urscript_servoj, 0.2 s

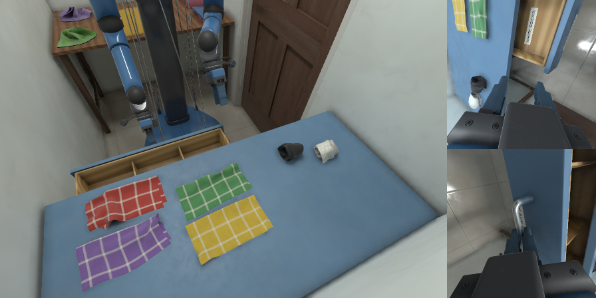R joints -1 -17 79 -2 -22 -88, 419 -212 673, 65 0 -76, 76 1 65, 10. L joints -26 -12 113 -16 -70 -62, 459 91 859, 57 0 -82, -82 0 -57, 51. Torso joints 718. Base. Camera 1083 -193 1444, -55 27 -79, 41 91 2
servoj([-0.0184, -0.2941, 1.3789, -0.0310, -0.3804, -1.5337]) # right
rq_move(229) # right
servoj([-0.4615, -0.2077, 1.9655, -0.2739, -1.2130, -1.0822]) # left
rq_move(117) # left
set_torso([0.718])
set_base([0.000, 0.000, 0.0000])

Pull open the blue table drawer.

servoj([-0.0271, -0.3495, 1.4162, -0.0453, -0.3679, -1.5079]) # right
rq_move(255) # right
servoj([-0.4612, -0.2090, 1.9673, -0.2737, -1.2129, -1.0824]) # left
